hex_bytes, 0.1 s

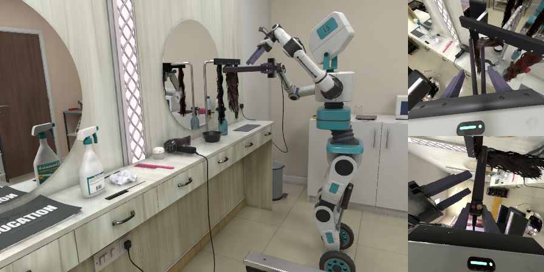R 377 -12 1947, -58 0 -81, 0 100 0, 34. L 293 -52 1930, -68 72 -11, -16 0 99, 70. Base. Camera 1332, -1 21 98, 100 5 0

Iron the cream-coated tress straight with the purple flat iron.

800800800800800800FFF800800800800800800747800800800
